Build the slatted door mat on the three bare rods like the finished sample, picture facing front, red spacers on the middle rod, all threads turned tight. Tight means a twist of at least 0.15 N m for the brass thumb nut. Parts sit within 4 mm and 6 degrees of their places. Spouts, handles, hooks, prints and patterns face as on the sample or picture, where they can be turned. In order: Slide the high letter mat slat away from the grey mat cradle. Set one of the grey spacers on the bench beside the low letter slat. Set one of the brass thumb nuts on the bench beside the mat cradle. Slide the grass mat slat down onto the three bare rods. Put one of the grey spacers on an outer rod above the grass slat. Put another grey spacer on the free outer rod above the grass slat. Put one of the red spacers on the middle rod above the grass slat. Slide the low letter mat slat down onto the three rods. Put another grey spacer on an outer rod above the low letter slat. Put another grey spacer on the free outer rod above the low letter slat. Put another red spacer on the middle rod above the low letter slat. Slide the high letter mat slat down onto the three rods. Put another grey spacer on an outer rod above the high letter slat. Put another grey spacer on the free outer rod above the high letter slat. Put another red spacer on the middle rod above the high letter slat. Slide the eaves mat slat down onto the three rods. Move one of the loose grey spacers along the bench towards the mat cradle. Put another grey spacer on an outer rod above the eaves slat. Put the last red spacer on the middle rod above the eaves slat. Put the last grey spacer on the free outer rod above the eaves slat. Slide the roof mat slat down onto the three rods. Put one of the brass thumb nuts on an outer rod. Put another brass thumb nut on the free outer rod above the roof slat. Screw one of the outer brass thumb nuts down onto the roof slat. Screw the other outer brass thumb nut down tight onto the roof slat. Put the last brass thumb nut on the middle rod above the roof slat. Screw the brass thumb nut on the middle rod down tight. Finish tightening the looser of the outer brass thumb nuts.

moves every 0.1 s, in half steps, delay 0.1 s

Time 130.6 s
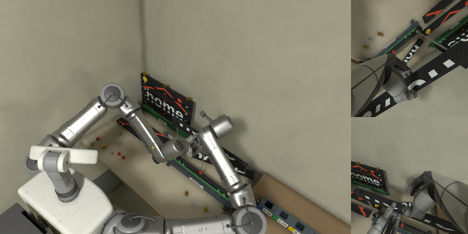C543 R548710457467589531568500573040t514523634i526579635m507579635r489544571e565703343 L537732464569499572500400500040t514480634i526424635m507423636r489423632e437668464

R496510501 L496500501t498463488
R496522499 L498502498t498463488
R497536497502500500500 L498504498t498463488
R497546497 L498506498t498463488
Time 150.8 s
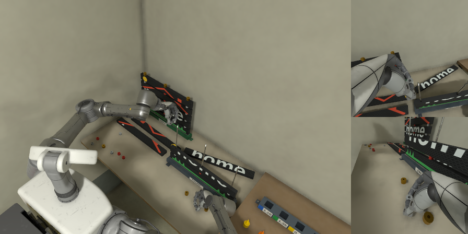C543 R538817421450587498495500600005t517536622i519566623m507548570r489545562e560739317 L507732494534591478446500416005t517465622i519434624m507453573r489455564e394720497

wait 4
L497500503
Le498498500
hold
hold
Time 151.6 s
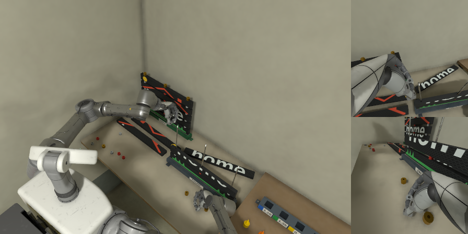C543 R538817421450587498495500600005t517536622i519566623m507548570r489545562e560739317 L507732494534591478446500416005t517465622i519434624m507453573r489455564e393720498

hold
L501498496
L508500490
L513502487
L517504484t499497499r500500501
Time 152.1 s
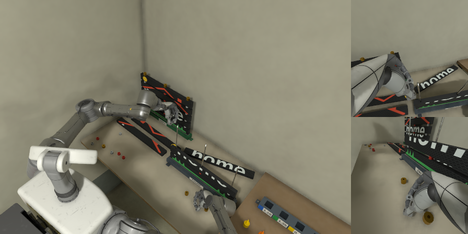C543 R538817421450587498495500600005t517536622i519566623m507548570r489545562e560739317 L509732493534591478446500416005t517465622i519434624m507453573r489455564e395720497

L515506484t499497499
L510506490t499497499
L503508495t499497499
L500508498t499497499
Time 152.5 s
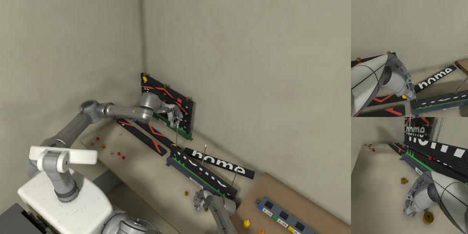C543 R538817421450587498495500600005t517536622i519566623m507548570r489545562e560739317 L512734491534591478446500416005t517465622i519434624m507453573r489455565e398721496

L498508498t499497500
L498508498t499497500
Lt499497499
L496502499t499496499
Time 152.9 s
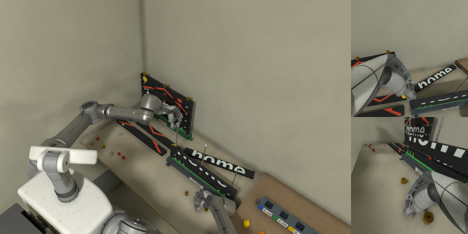C543 R538817421450587498495500600005t517536622i519566623m507548570r489545562e560739317 L512736490534591478446500416005t517465623i519435624m507453573r489455565e398722496

Lt499496499
Lt499496499
Lt499497499
Lt499497499
R498498498 Lt499497499
R498490498 L498502500t499497499
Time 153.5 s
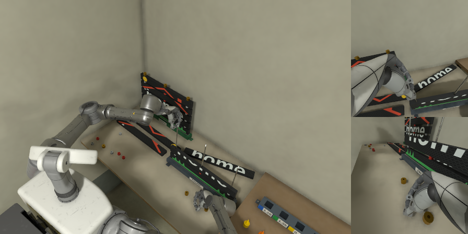C543 R538817421450587498495500600005t517536622i519566623m507548570r489545562e560738317 L512736490534591478446500416005t517465622i519434624m507453573r489455565e398723496

R500476498500502500500 L498504498t499497499
R504456499500506500500t500503500i500497499 L498508498t499497499
R512438497500512500500t500502500m500499502r500500501 L496510499t499496499
R523422495500522500500t500502500r500500502 L496512499t499496499
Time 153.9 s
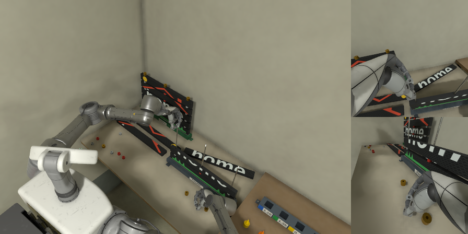C543 R540809421450587500500500600005t517536622i519566624m507548570r489545563e561733314 L512738490534591478446500416005t517465622i519434624m507453573r489455565e398724496

R535412490500532500500m500499503 L496516499t499497499
R540406489500538500500t500503499m500500502 L496530499t499497499
R540404489500538500500 L496550499t499497499e493526497
R541402491500540500500t500503499 L498574498t499496499
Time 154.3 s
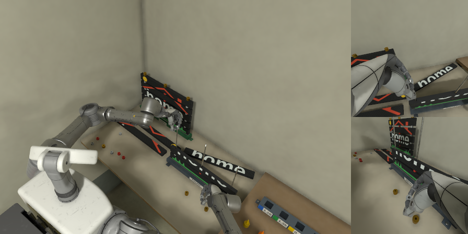C543 R547792419452587510522500598005t517536622i518566624m507547573r489545564e560718305 L512743490534591478446500416005t517465622i519434624m507453573r489455565e396728496

R541402491500540500500t500504499i501496499m500500499 L498588500t499497499
R541402491500540500500t500505499 L496600501t499497499
R540402489500540502500t500505499i501495498m500501498r500500499 L496600501t499497499
R540402489502540502500t500505499m500501498r500500498 L496596499t499496499e490558484
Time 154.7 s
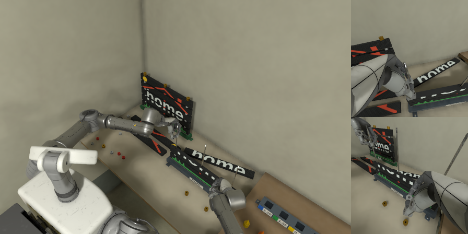C543 R557772418457587524549500587004t517536622i519566624m507547572r489545564e557705297 L512762491534591478446500416005t517465622i519434624m507453573r489455565e394740493

R540404489502540500500t500505499 L498588498t499496499e493548485
R541404491500540500500t500505498m500500499r500501499 L498570498t499496499
R541402493500540500500 L496550499t499497499
R546408496500538500500 L496524499t499497499
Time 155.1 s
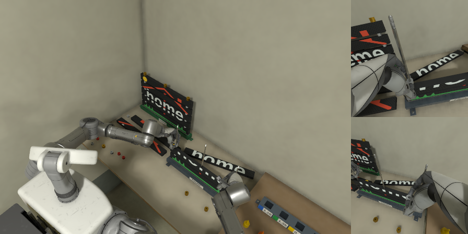C543 R567752416465587535572500570005t517536622i519566624m507548570r489546562e553694292 L512779490534591478446500416005t517465622i519434624m507453573r489455565e392749491

R551416501500534500500 L498512498t499497499i500502499
R556428512500528500500 Lt500499500i500501500
R558446522500522500500e522518534 L498500500t500501500i500499500
R548464522500516500500e522522534
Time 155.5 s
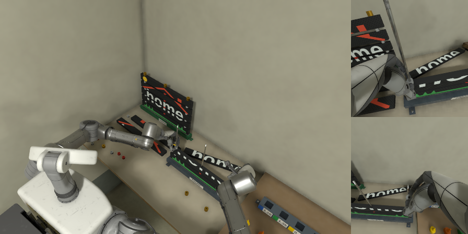C543 R580735419474587543587501550004t517537622i519566624m507548570r489546562e554693295 L512782490534591478446500416006t517465623i518433624m507452573r489455565e392750490

R532476515500510498500t500504499 Lt500501500
R513488505t500505499 Lt500501500i500499500
Rt500503500i500497499r500499500 Lt500503500i500497500
Rt500503499m500500502r500499501 Lt499506500i499494500m500500502r500500502
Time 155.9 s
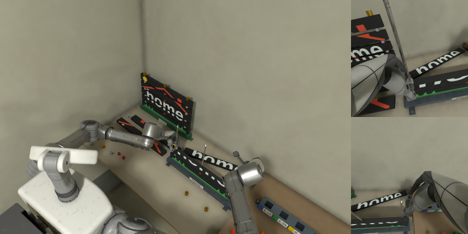C543 R585732421477587544589500546005t517536622i519566624m507548570r489546562e556695298 L512782490534591478446500416009t517467623i518432624m507452573r489455565e392750490

Rt500503499r500499502 Lt499504500m500501504r500501504
Rt500503499m500499502 Lm500500505r500501504
Lm500500504r500501503
Lm500500503r500500502
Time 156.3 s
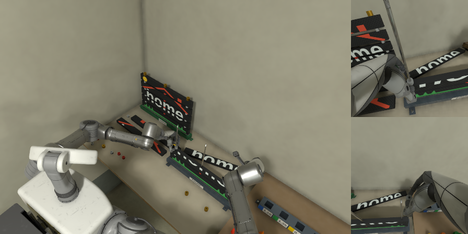C543 R585732421477587544589500546005t517536622i518566624m507547572r489545564e556695298 L512782490534591478446500416015t516471623i517427624m507453578r489456569e392750490

hold
Lr500500501
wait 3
R496496501
hold
hold
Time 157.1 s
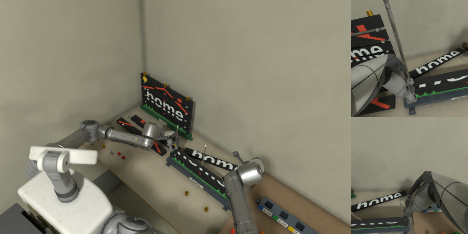C543 R585732421477587544589500546004t517536622i518566624m507547573r489545564e556695298 L512782490534591478446500416015t516471623i517427624m507453580r489457571e392750490

hold
R493500504
R490500510t499503499m500500501r500500501
R486502518t499503499
R485504522t499503499
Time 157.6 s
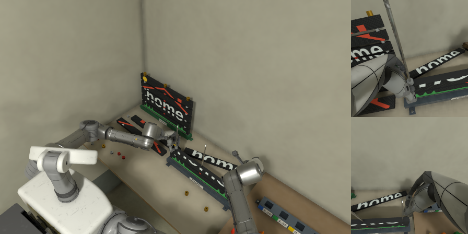C543 R584732422477587544589500546005t517536622i518566624m507547573r489545565e557696300 L512782490534591478446500416015t516471623i517427624m507453580r489457571e392750490

R486506520t499503499
R489506515t499504499
R491506506t499504499
R494506501t499503499
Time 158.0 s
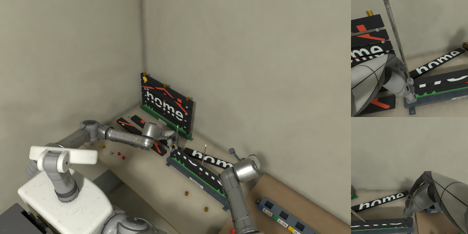C543 R582734426477587544589500546005t517536622i518566624m507547573r489545565e558699303 L512782491534591478446500416015t516471623i517427624m507453580r489457571e392750490

R496508499t499503499
R496508499t499503499
R498506498t499504499
R498502500t499504499
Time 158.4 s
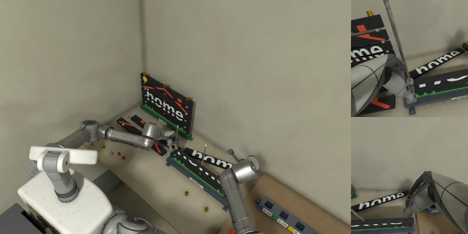C543 R582736426477587544589500546005t517536622i518566624m507547573r489545565e558700303 L512782490534591478446500416015t516471623i517427624m507453580r489457571e392750490

Rt499503499
Rt499503499
Rt499503499
Rt499504499
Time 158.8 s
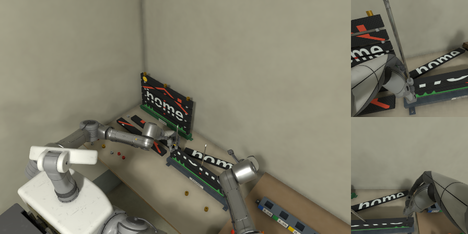C543 R582736427477587544589500546005t517536622i518566624m507547573r489545565e559700303 L512782490534591478446500416015t516471623i517427624m507453580r489457571e392750490

R496498499t499504499 L496496499
R496500499t499504499 L492486502
R498504498t499503499 L487472507
R498506498t499503499 L478460511500504500500
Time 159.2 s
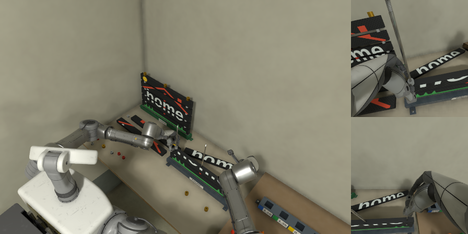C543 R582737426477587544589500546004t517536623i518566624m507547573r489545565e559700303 L511779491534591478446500416015t516471623i517427624m507453580r489457571e391748491

R496508499t499503499 L467456516498510500500
R496510499t499504499 L452470521498520500500
R496516499t499504499 L440490524498530500500
R496532499t499503499 L432506528498540500500e424466517
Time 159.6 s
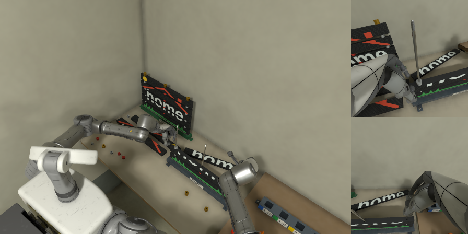C543 R582740426477587544589500546004t517536623i518566624m507547573r489545565e559701303 L502774495531591473435499424015t516471623i517427624m507453580r489457571e381743495

R496550499t499503499 L429514529496546501500
R498572500t499503499 L425518532496548501500
R498590500t499503499 L425520532496550501500
R498600498t499503499 L425520530496550501500
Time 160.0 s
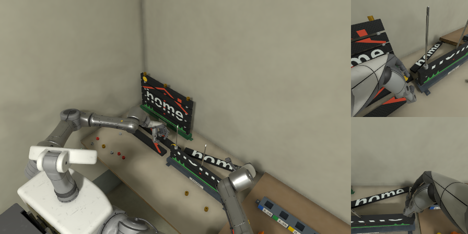C543 R582754426477587544589500546005t517536622i518566624m507547573r489545565e559708303 L487778501519591463413498450015t516471623i517427624m507453580r489457571e366734497

R498598498t499503499 L427518529496548501500
R498594498t499504499e502560508 L427518529498548500500
R496588499t499504499e500558510 L427520529498548500500
R496568499t499503499e500546510 L428520527497548503500
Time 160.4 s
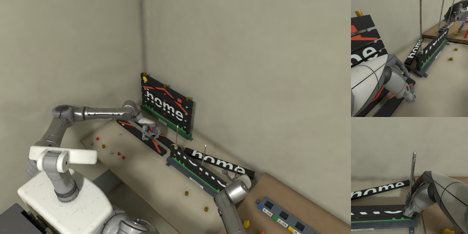C543 R582774426477587544589500546004t517536622i518566624m507547573r489545565e559720304 L471782507505590458402497482015t516471623i517427624m507453580r489457571e360731497

R498548498t499503499 L428520525497550503500
R498526498t499503499 L428520525497550503500
R498510500t499503499 L428518525496550501500
Rt500501500i500499500 L427520523496550501500
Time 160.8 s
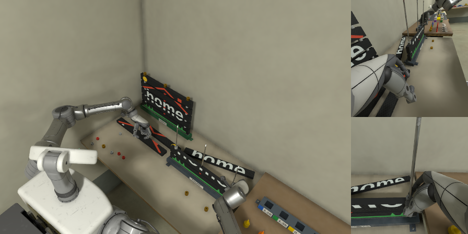C543 R582782426477587544589500546005t517536622i518566624m507547573r489545565e559725304 L456786512490590457402497517015t516471623i517427624m507453580r489457571e361733497

Rt500499500i500501500 L425522523497550503500
R498498498 L428522525497550503500
Rt500499500i500501500 L428520525497550503500
Rt500499500i500501500 L425520523497550505500
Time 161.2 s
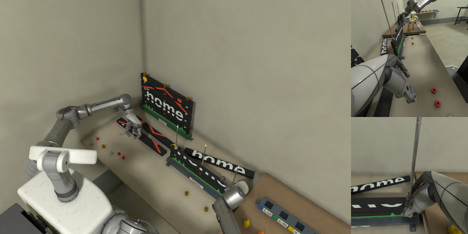C543 R582782426477587544589500546006t517535622i518568624m507547573r489545565e559725304 L440791518475589461413498550015t516471623i517427624m507453580r489457571e367735497

Rt499496500i499503500 L425520523499550504500
Rt499493500i499505500m500500502r500499502 L427520523499550504500e543498500
Rt499495500m500500504r500499504 L427520521497550503500e541496501
Rm500500505r500499504 L425520521497550505500e537488502
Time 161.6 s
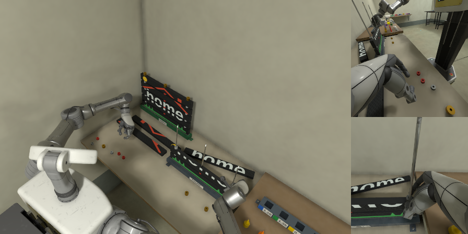C543 R582782426477587544589500546015t516529622i517572624m507547576r489544568e559725304 L423796524461588472439498579015t516471623i517427624m507453580r489457571e372734497

Rm500500504r500499503 L425520521499550504500e532482505
Rr500500502 L425520523498550502500e527480502
Rm500500502 L425520521498550502500e521480503
Rr500500501 L425518521498550502500e515480505
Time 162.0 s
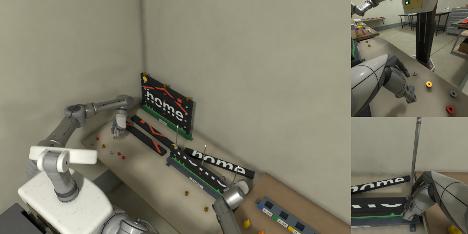C543 R582782426477587544589500546015t516529622i517573624m507547580r489544571e559725304 L407800529453587486470499595015t516471623i517427624m507453580r489457571e375730498

L425518521499550504500e509482504
L427518521499548504500e505480503
L433516520498544502500e503478503
L450510514498534502500e500486502
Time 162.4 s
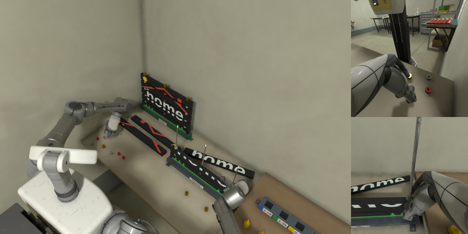C543 R582782426477587544589500546015t516529622i517573624m507547580r489543571e559725304 L393804534450587501502500600015t516471623i517427624m507453580r489457571e374725499

L467506508500522502500e500494502
L482502504e506496501
hold
L498500498500500500500
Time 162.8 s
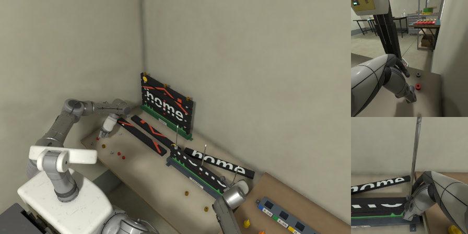C543 R582782426477587544589500546015t516529622i517573624m507547580r489543571e559725304 L390805535450586504509500600015t516471623i517427624m507453580r489457571e373723499

hold
R498496498 L499498496500502500500
R501486494 L497498497500510500500
R505474487 L495498495500518498500
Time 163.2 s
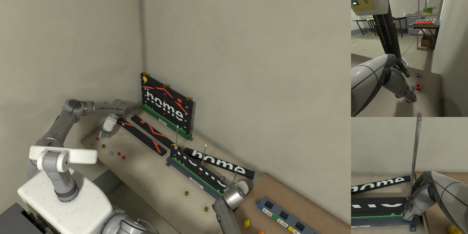C543 R582780426477587544589500546015t516529622i517573624m507547580r489543571e559724304 L390805535450587506513500599015t516471623i517427624m507453580r489457571e373723499

R508462480 L494498491499528496500
R507458478 L491496490497536497500e497472503
R506464480 L491496490497542497500e497466503
R505474487 L491496490497544495500
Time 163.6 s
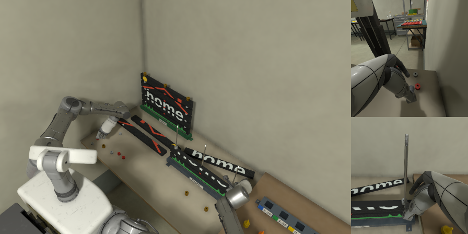C543 R584774422477587544589500546015t516529622i517573624m507547580r489543571e558717300 L389805534455588516535501593015t516471623i517427624m507453580r489457571e370717500

R503486493 L490498490497544495500
R498492498 L490498490497544495500
L490496490497544497500
L490496490497544497500
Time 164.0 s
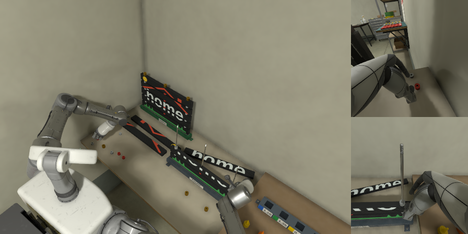C543 R584772422477587544589500546015t516529622i517573624m507547580r489543571e558715300 L388804533466590528567501575015t516471623i517427624m507453580r489457571e363713500

L490498490497542495500
L490498492497538495500
L492498494499530496500
L495498495500520498500
